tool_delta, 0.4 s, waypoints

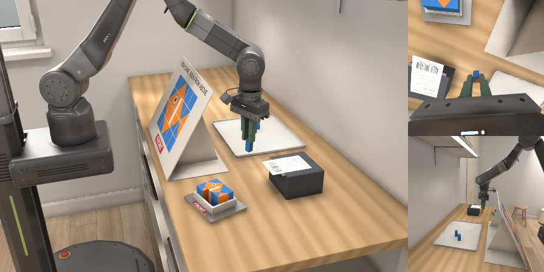R 113 535 1105, -1 100 3, -66 -3 75, 15. Base. Camera 650, -1 43 90, 100 3 0

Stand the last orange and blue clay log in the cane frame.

R632450501489500511498 B500500500
